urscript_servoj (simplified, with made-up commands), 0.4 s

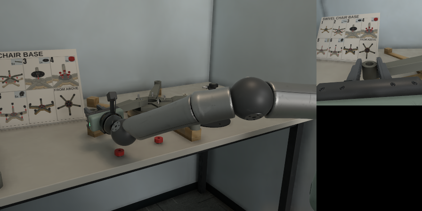R joints -54 79 -51 59 106 -38 134, 819 279 97, 93 -36 3, -36 -93 6, 35. Torso joints 379. Camera 75 974 427, 54 -79 -30, -82 -57 1
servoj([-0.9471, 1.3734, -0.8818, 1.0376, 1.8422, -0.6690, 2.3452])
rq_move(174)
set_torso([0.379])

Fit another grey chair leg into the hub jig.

servoj([-0.9456, 1.3959, -0.8841, 1.0317, 1.8340, -0.6794, 2.3636])
rq_move(197)
